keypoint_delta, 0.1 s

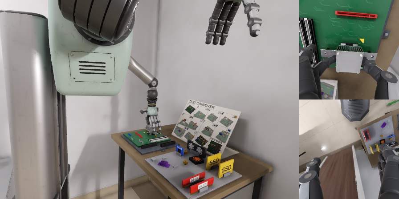R 203 -91 470, 0 100 0, -20 0 98, 126, tips 0 -75 145, 23 74 147, 0 74 147, -23 74 147. L 31 412 1219, 2 100 1, -53 0 85, 49, tips 0 34 145, 23 -77 145, 0 -33 146, -23 -78 145. Base. Camera 482, 1 18 98, 100 -5 0

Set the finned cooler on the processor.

R500500500500500500500500500 L500505500507499487492499512t500489497i500500500m500517496r500500500 B500500500
